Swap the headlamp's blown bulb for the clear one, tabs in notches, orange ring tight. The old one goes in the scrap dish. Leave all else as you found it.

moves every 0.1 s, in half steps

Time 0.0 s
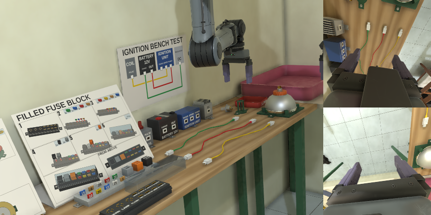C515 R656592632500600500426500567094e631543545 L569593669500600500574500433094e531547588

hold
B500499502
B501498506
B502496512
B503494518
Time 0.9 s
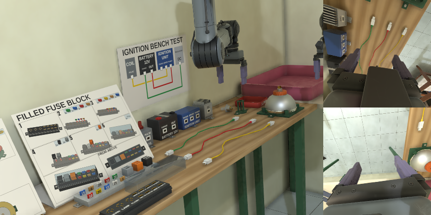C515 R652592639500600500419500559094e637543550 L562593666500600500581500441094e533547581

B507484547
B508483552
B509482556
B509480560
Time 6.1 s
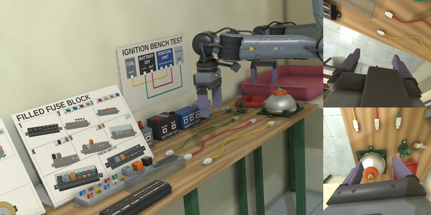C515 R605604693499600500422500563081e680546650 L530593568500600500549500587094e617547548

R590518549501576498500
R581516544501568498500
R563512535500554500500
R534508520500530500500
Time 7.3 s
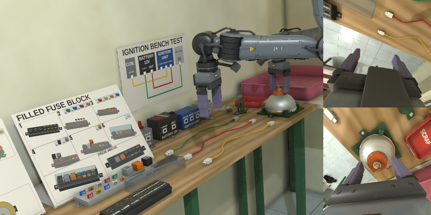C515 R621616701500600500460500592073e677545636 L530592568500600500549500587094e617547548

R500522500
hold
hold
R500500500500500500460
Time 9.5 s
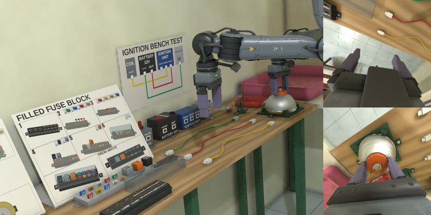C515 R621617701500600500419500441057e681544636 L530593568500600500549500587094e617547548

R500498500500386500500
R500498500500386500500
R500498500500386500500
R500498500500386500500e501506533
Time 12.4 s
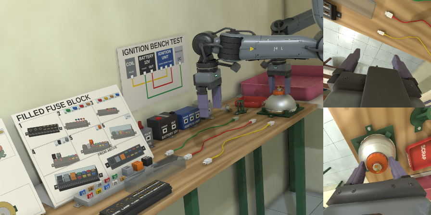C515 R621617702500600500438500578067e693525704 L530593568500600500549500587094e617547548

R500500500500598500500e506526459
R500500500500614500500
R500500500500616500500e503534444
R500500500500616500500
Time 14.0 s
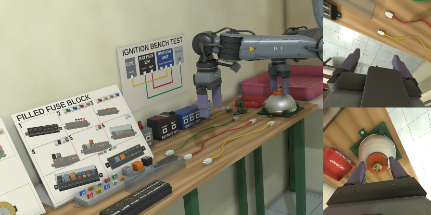C515 R621617701500600500530500405067e682545647 L530593568500600500549500587094e617547548

R500498500501614498500
R497500501501614498500
R499500502500616500500
R503500499502614501500
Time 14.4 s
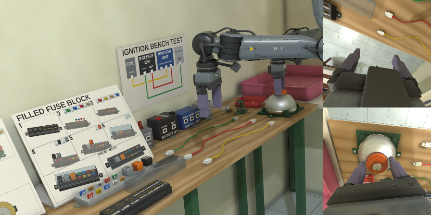C515 R621617701500600499446499416067e681545639 L530593568500600500549500587094e617547548

R500500500502614501500
R499500502500614500500
R499500502500616500500
R500500500501614498500
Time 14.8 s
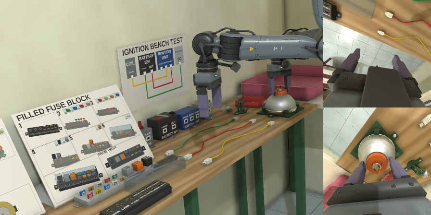C515 R621617702500600500401500488067e680544636 L530593568500600500549500587094e617547548

R501500498501614498500
R500500500500614500500
R500500500500616500500
R500500500500616500500
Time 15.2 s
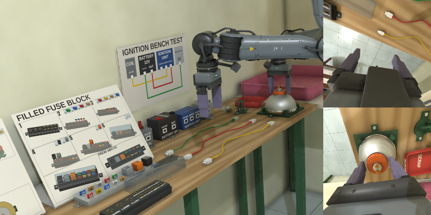C515 R621617701500600500428500569067e678544635 L530593568500600500549500587094e617547548

R501500503500606500460
R500500500500566500460
R500500500501522498460
R502500501501502498460
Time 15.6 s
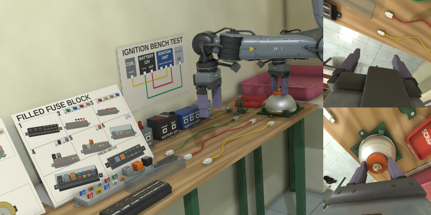C515 R621617701500600500461500592057e675545635 L530593568500600500549500587094e617547548

R502500501500498500490
R502500501500498500490
R502500501500500500490
hold
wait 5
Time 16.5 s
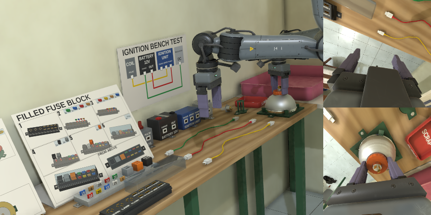C515 R621617701500600500461500592057e675545635 L529592568500600500549500587094e617547548

R502500501500450500500
R502500501500402500500
R502500501500386500500
R502500501500384500500
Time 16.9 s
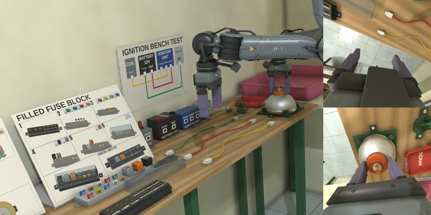C515 R621617701500600499417500556057e678544635 L530593568500600500549500587094e617547548

R502500501503382499500
R501500503502382501500
R501500503500382500500
R499500502500382500500
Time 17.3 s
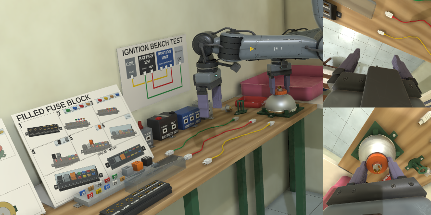C515 R621617701500600500404500472057e681544636 L530593568500600500549500587094e617547548

R499500502500382500500
R499500502500382500500
R499500502500382500500
R499500502500382500500
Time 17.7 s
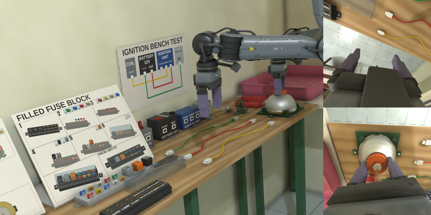C515 R621617701500600500461500408057e682544639 L530593568500600500549500587094e617547548

R499500502500384500500e501506533
R499500502500384500500
R497500501500382500500
R498500499500382500500
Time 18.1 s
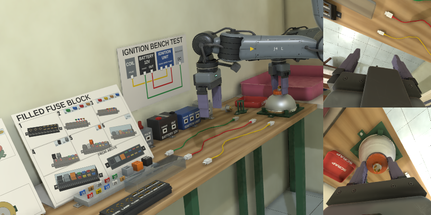C515 R621617701500600500546500411057e682545647 L530593568500600500549500587094e617547548

R498500499500382500500
R498500499500382500500
R498500499500382500500e524492573
R498500499500382500500
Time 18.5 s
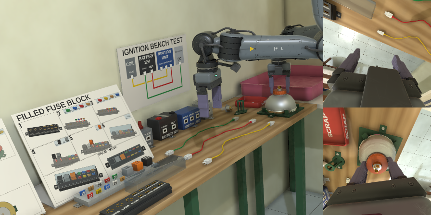C515 R621616702500600500598500479057e686545660 L530593568500600500549500587094e617547548

R498500499500384500500e532478587
R500500500500384500500
R500498500500384500500e523470579
R500498500500384500500
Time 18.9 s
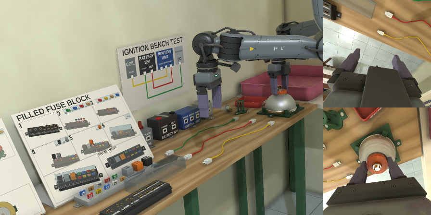C515 R621616702500600500578500562057e692539679 L530593568500600500549500587094e617547548

R500498500500386500500e511468567
R500498500500386500500
R500496500500384500500e505470559
R500496500500384500500
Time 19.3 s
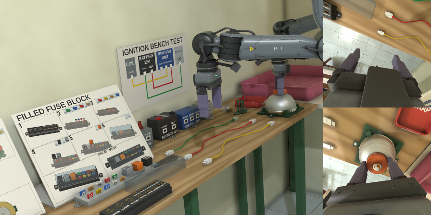C515 R621616701500600500502500600057e694532693 L530593568500600500549500587094e617547548

R500496500500386500500e497470552
R500496500500394500500
R500498500500434500500
R499500502500476500500
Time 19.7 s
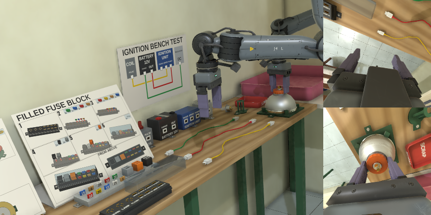C515 R621616701500600500436500577057e693526703 L530593568500600500549500587094e617547548

R500500500
hold
R500496500500506500500
R500478500500528500500e499488513
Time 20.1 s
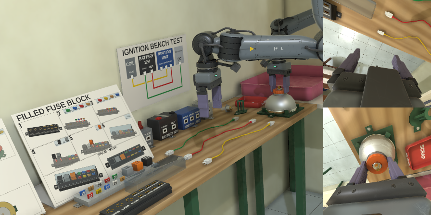C515 R621615701500600500436500576057e693526703 L530593568500600500549500587094e617547548

R497458501500554500500e494474534
R484448500500564500500e479472543
R466452494500562500500e458482543
R434470486500542500500e424498534
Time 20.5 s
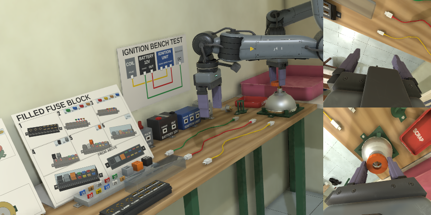C515 R617605701499600500473499596057e689521711 L530593568500600500549500587094e617547548

R407492480498520499500e397508525
R400510480498508499500e389508518
R408524483500506500500e400502512
R425544486500506500500e416500504
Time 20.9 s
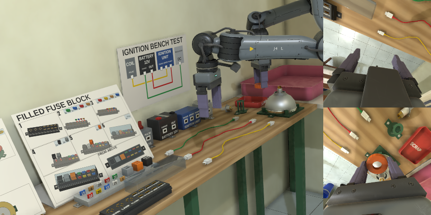C515 R597607697500600500484500599057e666522715 L530593568500600500549500587094e617547548

R439564489e435510487
R454582491502502501500
R464594490501502503500
R475596492499502502500
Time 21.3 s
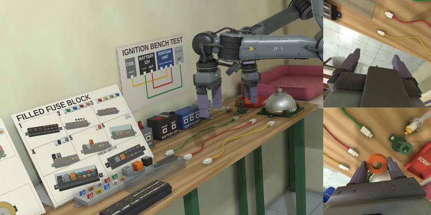C515 R586624694500600500486500599057e654526710 L530593568500600500549500587094e617546548

R483588497
R491560499
R498530499502500501515
hold
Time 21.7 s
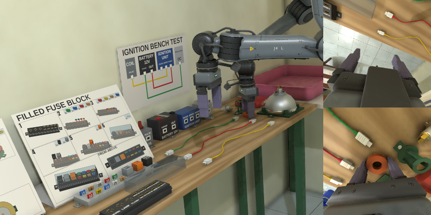C515 R583637694500600500487500599057e648529705 L530593568500600500549500587094e617546548

R502502501
R502500501
hold
hold
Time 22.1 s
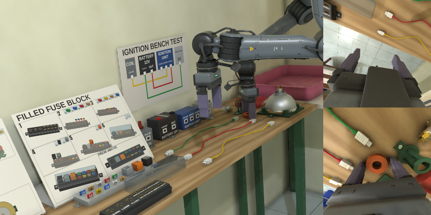C515 R584638694500600500487500599072e648529705 L530593568500600500549500587094e617546548

hold
hold
R500474500
R504444500501502505500
R513420505503504514500
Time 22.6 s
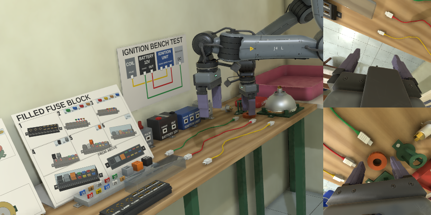C515 R584632694498600501487499599072e652528707 L529592568500600500549500587094e617546548

R525408505507508520483
R531408507510510527500
R535416504508512533481e613454537
R537436504508512537500e623456520
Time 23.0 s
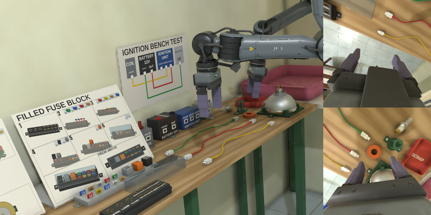C515 R590612695479598507495491600072e673520717 L529593568500600500549500587094e617546548

R540454503509512540500e623456504
R540468503509514540500e614458493
R538480506509514540500e591462489
R539488509508512542500e568468487
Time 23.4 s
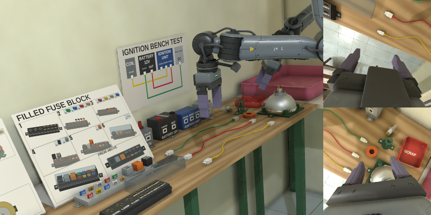C515 R598605696454587516508487599067e696511717 L530593568500600500549500587094e617547548

R541492510508512542500
R552492510509514552500
R565490513508516565489
R578498514506516571500
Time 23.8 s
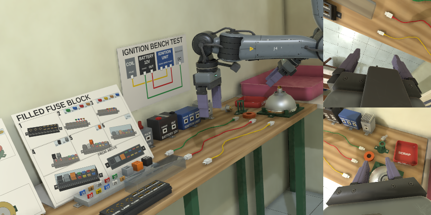C515 R609603698426563525524489597042e707508711 L530593568500600500549500587094e617546548

R579510512506514571500
R563518507506508560500
R544524500505504543500
R513526505502502524500
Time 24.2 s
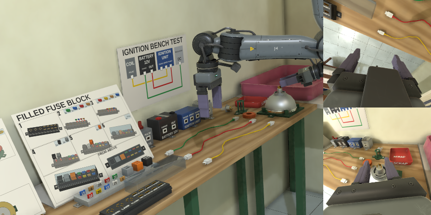C515 R622606700409525532533499594042e712520694 L530593568500600500549500587094e617546548

R490526508501502510500
R479524511
R479520508500500500460
R485512505500500500460
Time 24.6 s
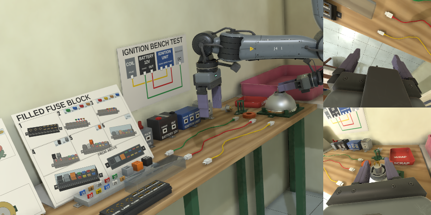C515 R619611702408521532533500594042e708526689 L530593568500600500549500587094e617546548

R493504503500500500460
hold
R502500501500500500465
hold
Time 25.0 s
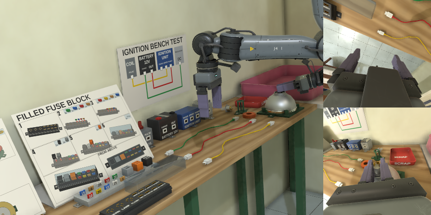C515 R618612702408521532533500594021e707527689 L530593568500600500549500587094e617546548

hold
hold
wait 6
R500478500
R500454500
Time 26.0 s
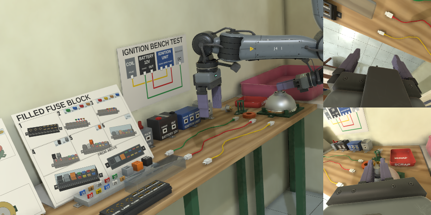C515 R618608702408521533533500594021e708526690 L530592568500600500549500587094e617547548

R502438501
R497434505497502498500
R483454525484504488500
R470478550469508474500
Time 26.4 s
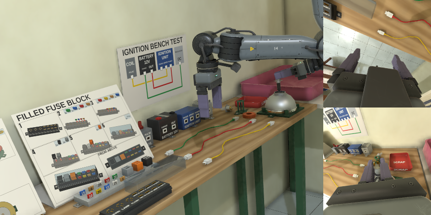C515 R616597706410530533536506593021e712515701 L530593568500600500549500587094e617546548

R458496570458514461500
R454510577451518453500
R456512574453522454500
R464510569458524457500
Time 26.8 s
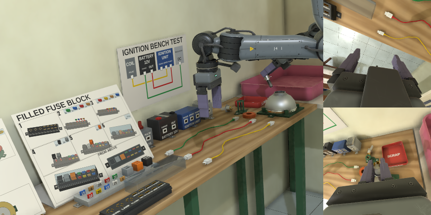C515 R606599722431567528554521582021e706499718 L530593568500600500549500587094e617546548

R469512563464524458500e450464549
R472512563469524458500e443486538
R472512563471526459500e440516523
R474526559473528459500
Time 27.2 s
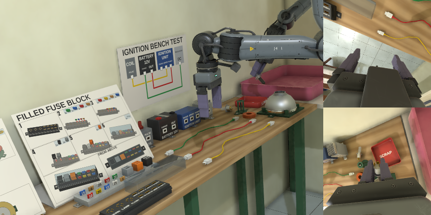C515 R600601736460589521574519564021e695497726 L530593568500600500549500587094e617546548

R473542556475528460500
R474560547479526462500
R478576541483524466500
R484580528488518474500
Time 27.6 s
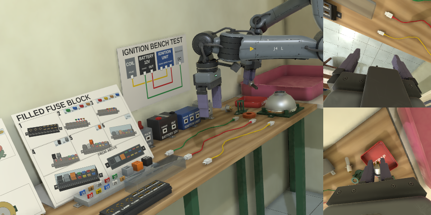C515 R594615748488598513588505547021e672512723 L529592568500600500549500587094e617547548

R490574517491512480500
R495548509495506488500
hold
hold
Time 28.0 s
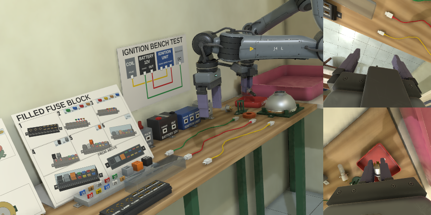C515 R593623749495599510590500543021e658517720 L530592568500600500549500587094e617547548

hold
R499532497497500501500
R499560497494500499500
R499554495
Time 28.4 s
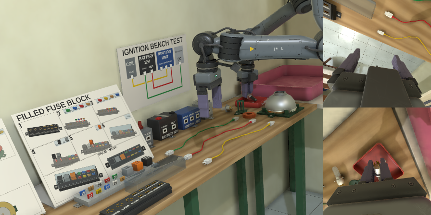C515 R593631749496600507590500543021e654519717 L530593568500600500549500587094e617547548

R498532499498500499514
R502516501
hold
hold
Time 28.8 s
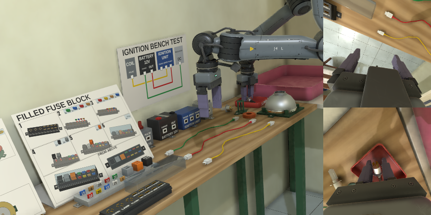C515 R593634749496600507590500543034e650521715 L530593568500600500549500587094e617547548

hold
hold
hold
hold
R498476496
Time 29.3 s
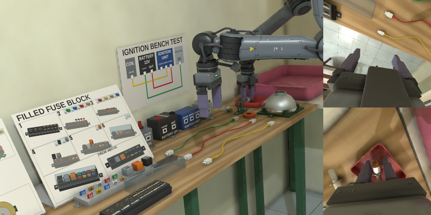C515 R593634749496600507590500543035e650521715 L530593568500600500549500587094e617547548

R493452489
R477454472495498504500
R460472450490494506500
R446488431488492509500
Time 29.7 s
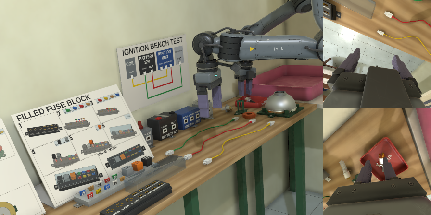C515 R589625743494600504589504545035e654519718 L530593568500600500549500587094e617547548

R437496423487492511500
R437500423485492510500
R437500426488492509500
R444498434488494509500
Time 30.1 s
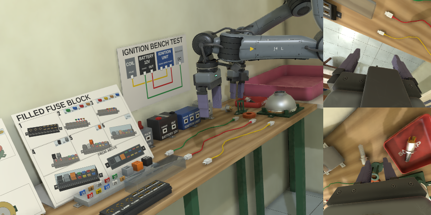C515 R575625726487599493586515549035e648522714 L530592568500600500549500587094e617547548

R454498445490494508500
R473500470495496504500
hold
R503500499
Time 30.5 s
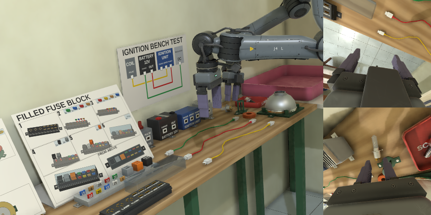C515 R569625718484598488584520551035e645523711 L530592568500600500549500587094e617547548

hold
R500500500
R499504502
R497518498
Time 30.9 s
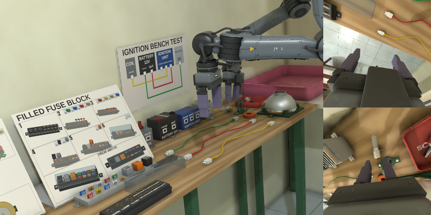C515 R569625718484598488584520551035e645523711 L530593568500600500549500587094e617547548

R496534495
R494538494
R495534497
R497528498
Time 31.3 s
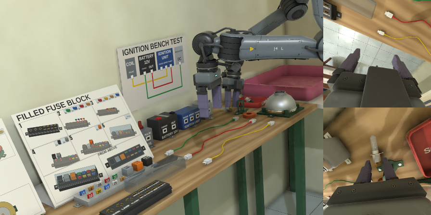C515 R568632717484598488584520551035e640525708 L530593568500600500549500587094e617547548

R497524498
R498514499
hold
hold
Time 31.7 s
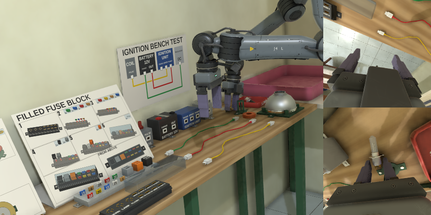C515 R567635717484598488584520551035e637525706 L530593568500600500549500587094e617547548

R502502501500500500466
hold
R500500500
hold
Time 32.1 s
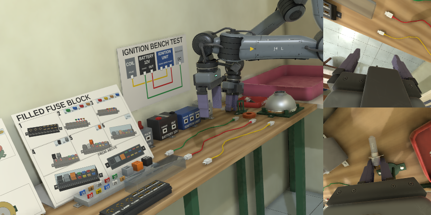C515 R567636717484598488584520551021e637525706 L530593568500600500549500587094e617547548

hold
hold
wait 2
R502478501500502500500
R503454502499504502500
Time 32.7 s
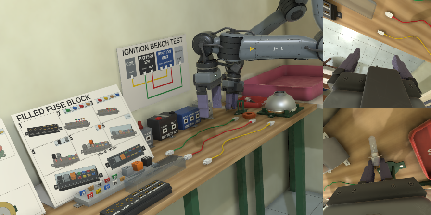C515 R568632717483598488584520550021e639525707 L529592568500600500549500587094e617547548

R509434501498508503500
R515420498499516506500
R520410493498526511500e594494526
R526406492496534514500e601492518
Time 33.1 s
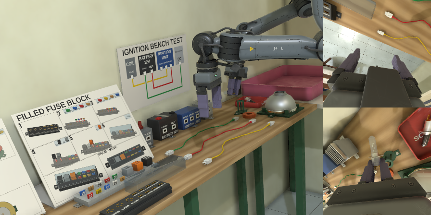C515 R571614716475596491589526537021e656523714 L530593568500600500549500587094e617547548

R531414491493540516500
R534428490489546522500
R539450486486552527500
R545468483483558529500
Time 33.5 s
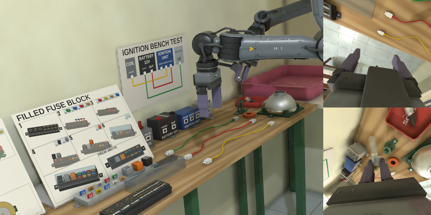C515 R579600714457590495590543501021e679520715 L530593568500600500549500587094e617546548

R548482482476562532500
R550490483471562536500
R551494484469560537500
R554496483466558538500e595492433
